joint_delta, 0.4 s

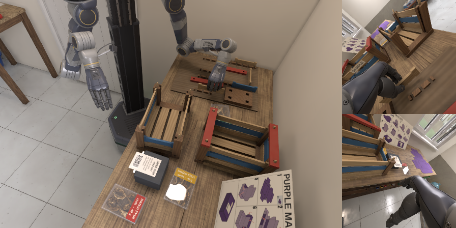R joints 82 28 -76 139 27 -104 18, 357 -235 193, 0 0 -100, 100 0 0, 96, tips 15 -12 123, 21 106 124, 4 106 125, -13 107 122, -28 104 102. L joints 78 23 -50 99 55 -99 -64, 397 318 83, 0 0 -100, -62 78 0, 3, tips 16 -37 125, 21 -56 126, 5 -54 125, -13 -50 122, -28 -51 109. Torso joints 575. Base. Camera 986 -271 826, -53 32 -78, 44 90 6

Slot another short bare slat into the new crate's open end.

R498501501500500499501500 L561527461712589397687497t501481492i499512495m500503498r501503498l500500500 B500500500
